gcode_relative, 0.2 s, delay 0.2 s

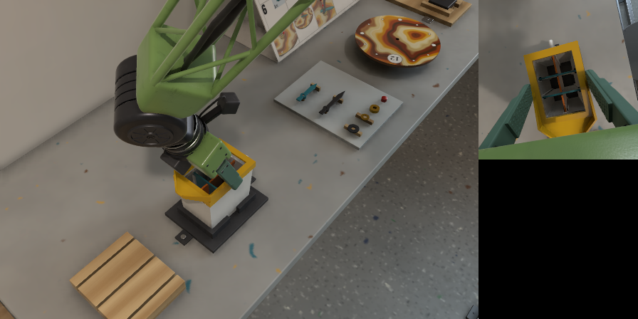R 668 63 116, 0 -42 -91, -100 0 0, 82. Camera 299 427 743, 42 -49 -76, -75 -66 0

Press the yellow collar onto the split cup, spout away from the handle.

G91 G1 X0.5 Y-0.2 Z-5.3 A0.0 B0.0 C0.0 S72.1
